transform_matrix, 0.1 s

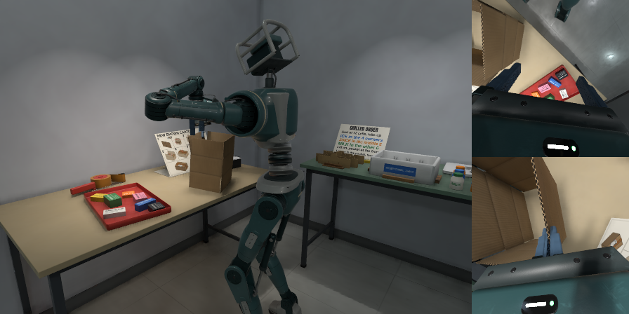R 524 -183 276, -24 40 -88, 95 27 -14, 3. L 313 156 367, 1 0 -100, -27 96 0, 110. Base. Camera -429 1197 552, 45 -86 -24, -89 -46 0
right matrix: -0.179 0.953 -0.244 0.524 0.875 0.268 0.404 -0.183 0.450 -0.141 -0.882 0.276; gripper: 0.003
left matrix: -0.963 -0.269 0.006 0.313 -0.269 0.963 -0.003 0.156 -0.004 -0.005 -1.000 0.367; gripper: 0.110
base: 0.000 0.000 0.000

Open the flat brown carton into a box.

right matrix: -0.177 0.953 -0.246 0.524 0.874 0.267 0.406 -0.183 0.453 -0.144 -0.880 0.277; gripper: 0.000
left matrix: -0.963 -0.269 0.005 0.312 -0.269 0.963 -0.004 0.156 -0.004 -0.005 -1.000 0.367
base: 0.029 0.013 0.082
